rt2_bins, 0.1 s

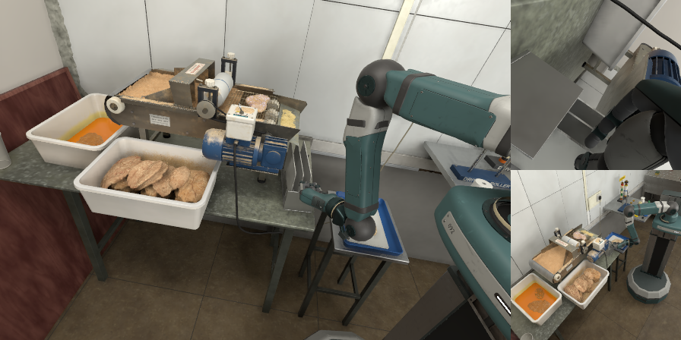R 266 -422 895, -13 -98 -17, 99 -13 0, 2, tips 15 34 125, 16 59 126, 6 44 75. Base. Camera 514 280 1465, -7 -80 -60, -99 -1 12

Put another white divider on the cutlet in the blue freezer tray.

0 127 125 128 128 128 127 248 128 128 128 128 128 128 128 128 128 128 128 128
